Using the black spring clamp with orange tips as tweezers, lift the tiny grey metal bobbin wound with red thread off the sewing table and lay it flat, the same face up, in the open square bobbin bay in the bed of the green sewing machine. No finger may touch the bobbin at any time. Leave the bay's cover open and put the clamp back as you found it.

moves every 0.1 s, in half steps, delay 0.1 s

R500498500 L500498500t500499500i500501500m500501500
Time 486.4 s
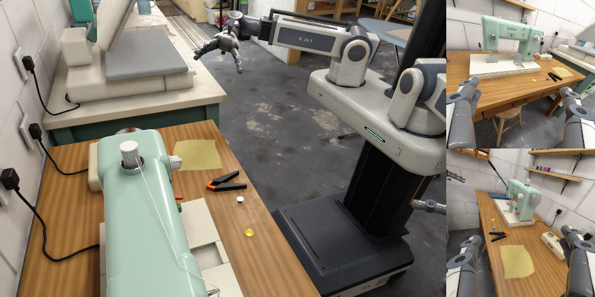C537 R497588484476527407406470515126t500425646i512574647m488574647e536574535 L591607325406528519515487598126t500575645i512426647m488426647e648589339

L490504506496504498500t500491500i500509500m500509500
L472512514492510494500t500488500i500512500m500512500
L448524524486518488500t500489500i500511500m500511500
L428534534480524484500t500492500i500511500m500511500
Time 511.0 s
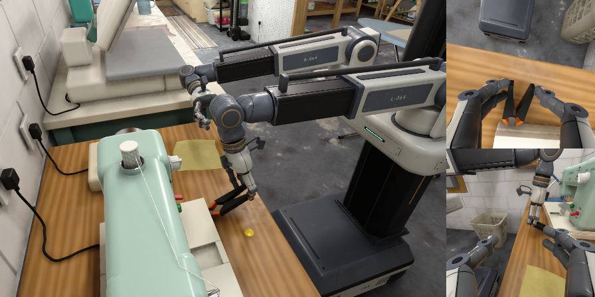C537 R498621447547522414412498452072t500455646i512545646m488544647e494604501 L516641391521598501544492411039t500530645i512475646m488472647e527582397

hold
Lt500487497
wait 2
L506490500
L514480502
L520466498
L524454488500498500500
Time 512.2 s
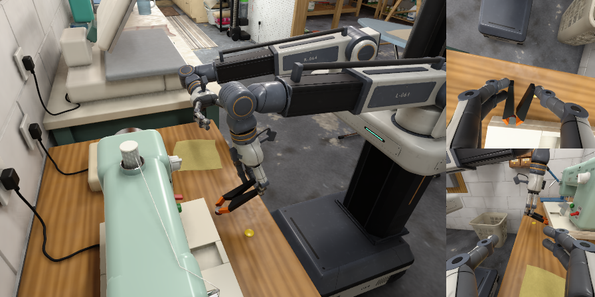C537 R498621447547521414412498452072t500455646i512545646m488544647e494604501 L522630385521598501545492411040t500530645i512475647m488471647e533573392

L524474412
L518480410
L508488420
L498494434
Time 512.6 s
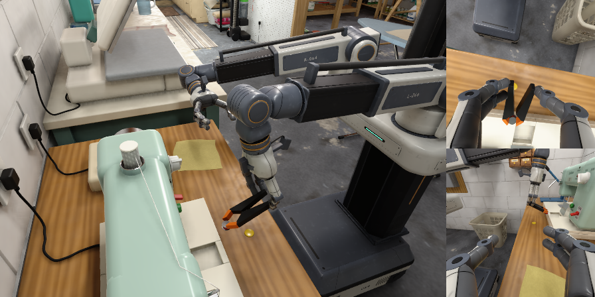C537 R498621447547522414412498452072t500455646i512545646m488544647e494604501 L526625367521598502545492411039t500530645i512475647m488472647e535568377

L492500456
L488502474
L490500488
L494498496
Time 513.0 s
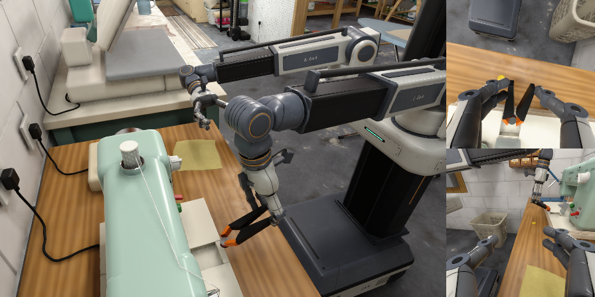C537 R498621447547522414412498452072t500455646i512545646m488544647e494604501 L524625357521598502545492411039t500530645i512475647m488472646e533568368

hold
hold
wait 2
L502496500
hold
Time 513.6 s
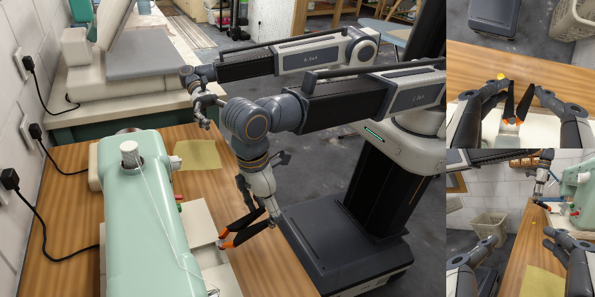C537 R498621447547522414412498452072t500455646i512545646m488544647e494604501 L523625356521598501545491411039t500530645i512475647m488472647e532568368

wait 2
L490498498
L480500492
L470504488
L468510488
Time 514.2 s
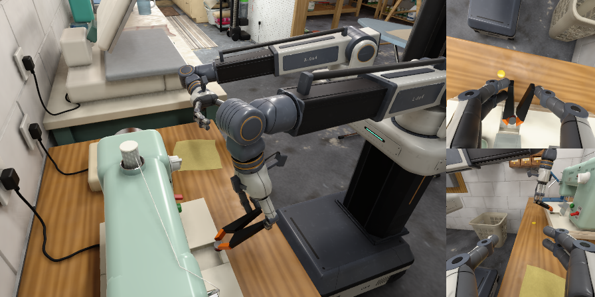C537 R498621447547522414412498452072t500455646i512545646m488544647e494604501 L520625355521598501545491411039t500530645i512475647m488472647e530569367

L470518490
L476526492
L486526494
L494520498
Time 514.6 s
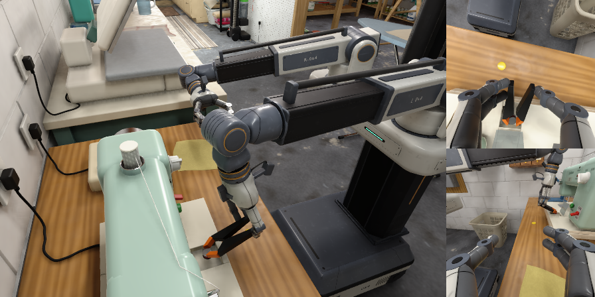C537 R498621447547522414412498452072t500455646i512545646m488544647e494604501 L514630353521598501545491411039t500530645i512475647m488472647e524572364

L500514500
L502510500
L502506500
hold
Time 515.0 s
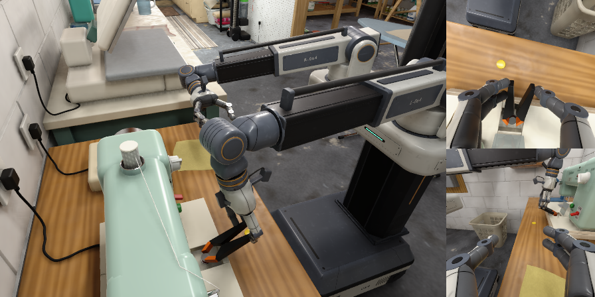C537 R498621447547522414412498452072t500455646i512545646m488544647e494604501 L514633353521598501545491411039t500530645i512475647m488472646e523575364

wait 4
L502496502
hold
hold
hold
Lt500477492i500514496m500522493
Lt500475492i500515496m500523493
hold
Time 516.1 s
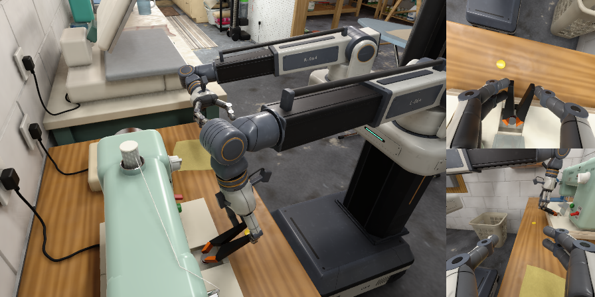C537 R498621447547522414412498452072t500455646i512545646m488544647e494604501 L514633353521598501545491411039t500529645i512475647m488472646e523576364

hold
hold
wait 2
L504496502
L508496504
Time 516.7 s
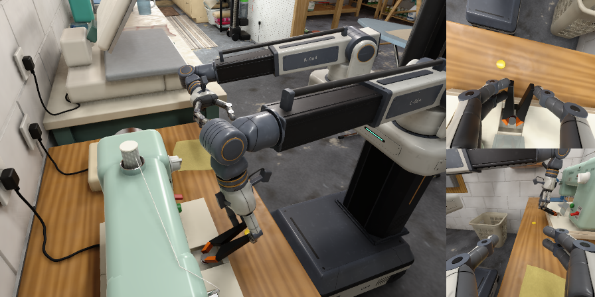C537 R498621447547522414412498452072t500455646i512545646m488544647e494604501 L514633353521598501545491411038t500528645i512475647m488472646e523576364

L510494504
L510492504
L512486504
L514480506
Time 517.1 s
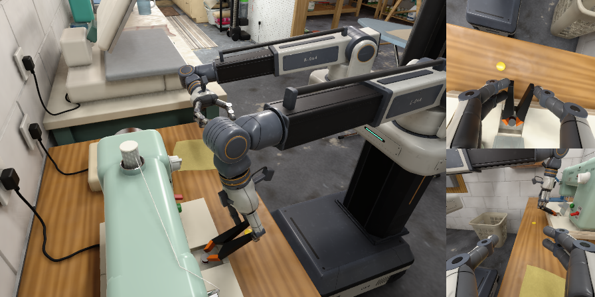C537 R498621447547522414412498452072t500455646i512545646m488544647e494604501 L515633354521598501545491411038t500528645i512475647m488472646e524575365

L518472506
L522466508
L528462510
L530466512
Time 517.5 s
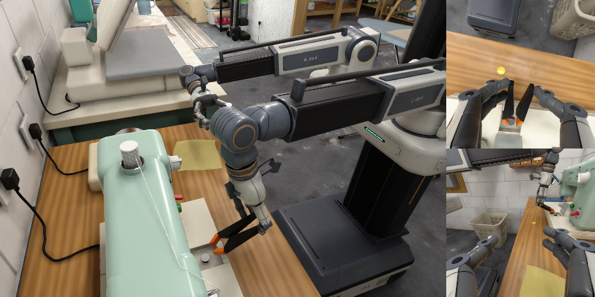C537 R498621447547522414412498452072t500455646i512545646m488544647e494604501 L519627355521598501545491411038t500528645i512475647m488472646e527571366

L528476510
L522484508
L514490506
L508494504
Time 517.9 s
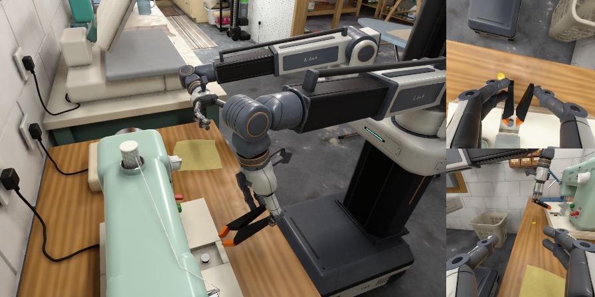C537 R498621447547522414412498452072t500455646i512545646m488544647e494604501 L524623357521598501545491411038t500528645i512475647m488472646e532568368

hold
hold
hold
L516500518500500502500t500480493i500513496m500519494
L528502538498500506500t500483494i500511497m500517495
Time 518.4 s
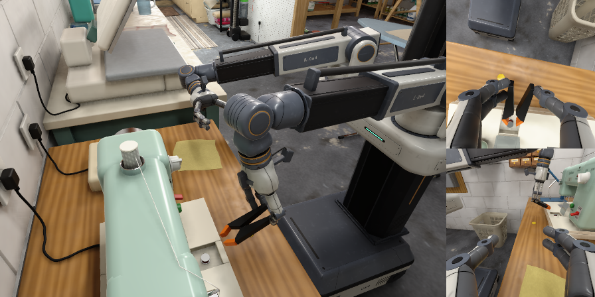C537 R498621447547522414412498452072t500455646i512545646m488544647e494604501 L524623357521598501545491411038t500528645i512475647m488472646e534567369

L526508566498500510500t500484496i500509498m500516496
L514512588496502514500t500485496i500508498m500515496
L498520604496502518500t500485496
L488522610496502520500t500484496m500515496
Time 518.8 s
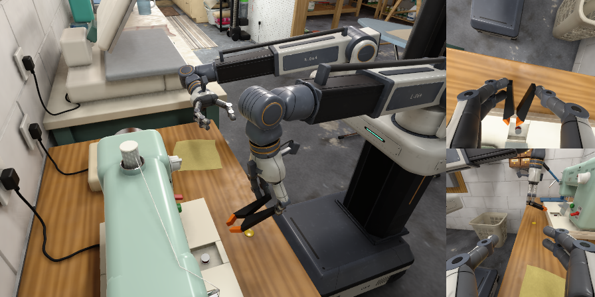C537 R498621447547522414412498452072t500455646i512545646m488544647e494604501 L528626371513599499545493411045t500532646i512472647m488469647e543570385

L480528610496502522500i500511498
L474530608494502522500t500483496i500511498
L470534606494502522500
L466538604496502522500t500483496
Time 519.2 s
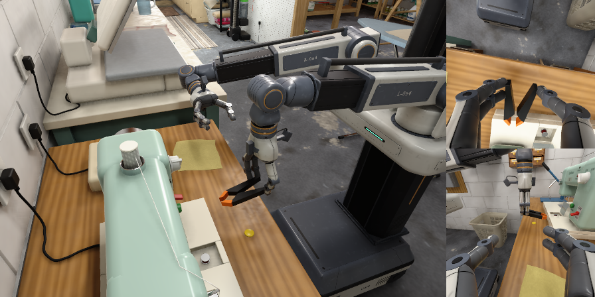C537 R498621447547522414412498452072t500455646i512545646m488544647e494604501 L523632393499600495544496411048t500534646i512470648m488468647e548575405

L464546600496502520500
L464550592498502516500
L470552572498502512500
L480550550
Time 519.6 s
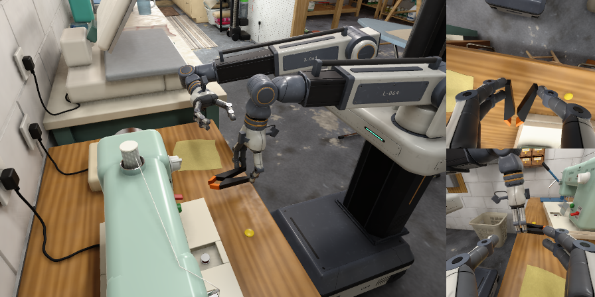C537 R498621447547522414412498452072t500455646i512545646m488544647e494604501 L517641411488599493544499410049t500535646i512470648m488468647e549582418

L490542528
L496532512
L500524504
L502518502
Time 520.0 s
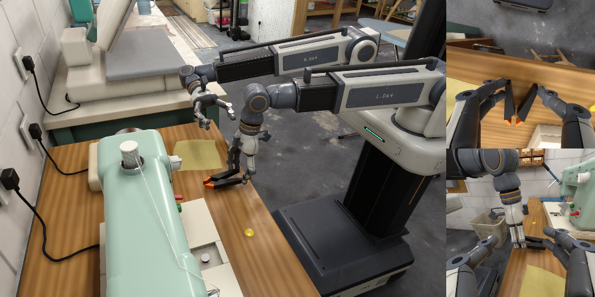C537 R498621447547522414412498452072t500455646i512545646m488544647e494604501 L513651418485599492543500410049t500535646i512470648m488468647e548590424

L502510500
L502506500
hold
hold
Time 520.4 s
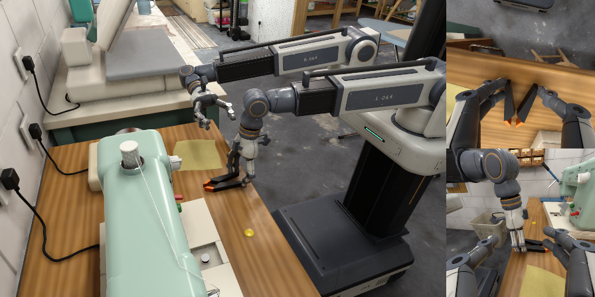C537 R498621447547522414412498452072t500455646i512545646m488544647e494604501 L513654418485599493543500410049t500535646i512470648m488468647e548592424

Lm500515497
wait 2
Lt500491499i500506499m500508499
Lt500501500i500501500m500501500
Li500500499m500499500
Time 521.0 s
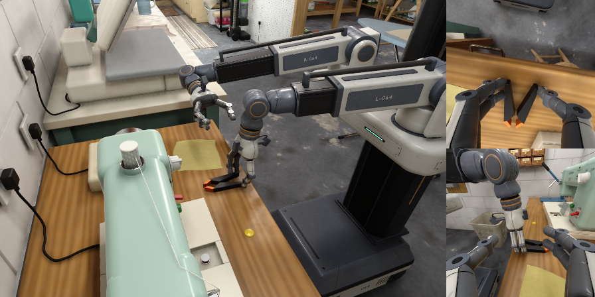C537 R498621447547522414412498452072t500455646i512545646m488544647e494604501 L513654418485599493543500410051t500536646i512468648m488467647e548592424

Lt500497499i500502499m500500499
Lt500495499i500504499m500501499
Lt500499499i500497499m500497499
Lt500508499i500489498m500488499
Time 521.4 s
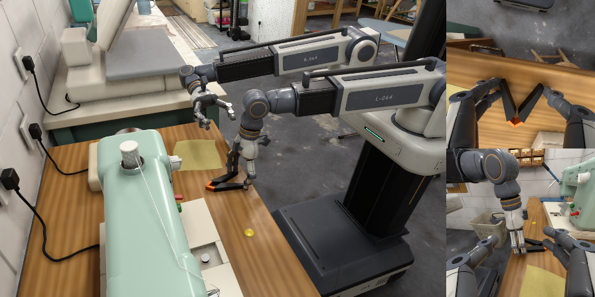C537 R498621447547522414412498452072t500455646i512545646m488544647e494604501 L513654418485599493543500410068t500545646i512459648m488461647e548592424

Lt500514500i500484498m500482499
Lm500487499
Lt500504500i500495500m500495500
Lt500498500i500501500
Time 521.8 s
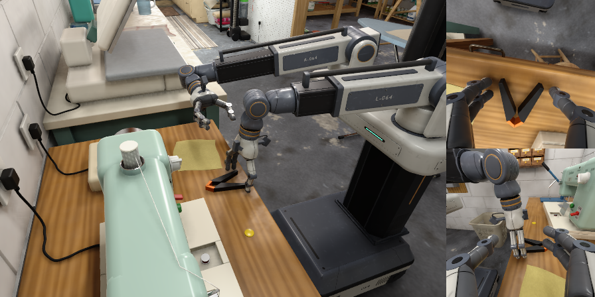C537 R498621447547522414412498452072t500455646i512545646m488544647e494604501 L513654418485599493543500410095t500557646i512445646m488446646e548592424

hold
Lm500501500
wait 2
L502484500
L502468500
L504450502
L508438502500498500500
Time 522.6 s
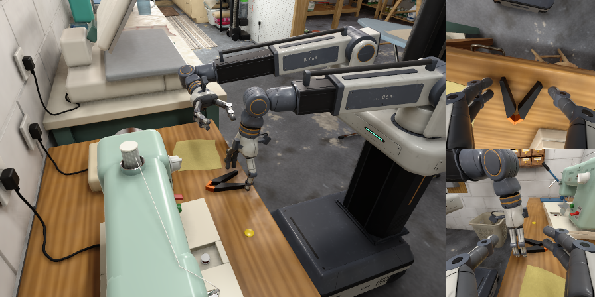C537 R498621447547522414412498452072t500455646i512545646m488544647e494604501 L514651418485599493543500410090t500554646i512447646m488447647e548590424

L516424506
L522420506
L520436506
L514458506
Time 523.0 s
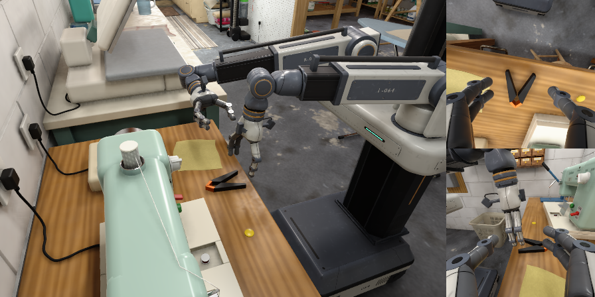C537 R498621447547521414412498452072t500455646i512545646m488544647e494604501 L516637419485599492544500410090t500554646i512447646m488447647e551579425

L508478504
L506486502
hold
hold
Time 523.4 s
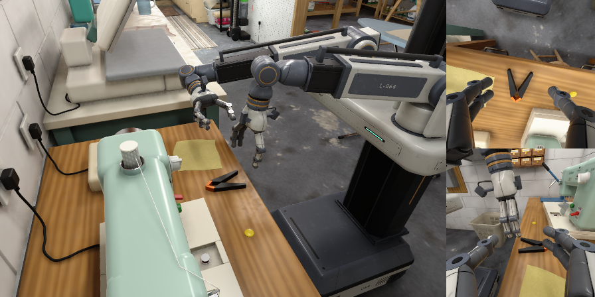C537 R498621447547522414412498452072t500455646i512545646m488544647e494604501 L518631419485599492544500410090t500554646i512447646m488447647e552574426

hold
hold
hold
hold
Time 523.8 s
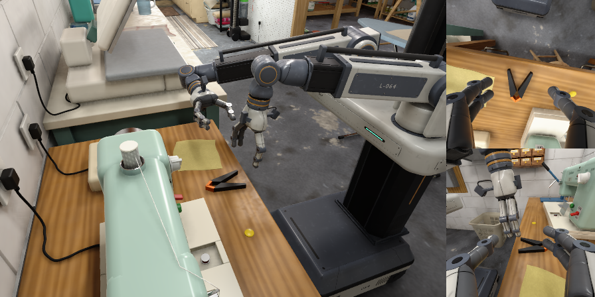C537 R498621447547522414412498452072t500455646i512545646m488544647e494604501 L518631419485599492544500410090t500554646i512447646m488447647e552574426

hold
hold
hold
hold
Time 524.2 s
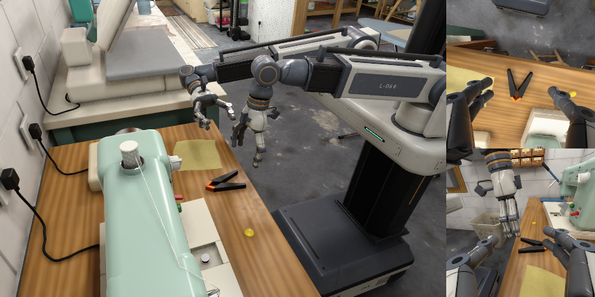C537 R498621447547522414412498452072t500455646i512545646m488544647e494604501 L518631419485599492544500410090t500554646i512447646m488447647e552574426

done
